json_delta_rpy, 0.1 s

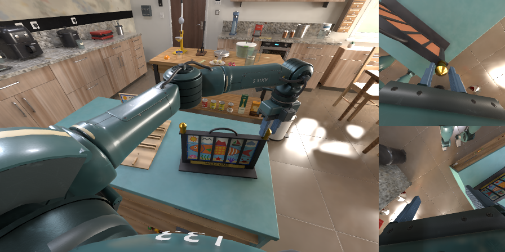R 320 -240 418, 0 0 -100, 0 100 0, 110. L 580 40 230, -1 0 -100, 78 -63 -1, 35. Base. Head 34 40. Camera 99 48 585, 63 43 -64, 56 -83 0

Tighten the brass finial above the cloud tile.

{"left": {"position": {"x": -0.1, "y": 0.0, "z": 0.0}, "rotation": {"roll": 0.1, "pitch": -0.5, "yaw": 6.0}}}
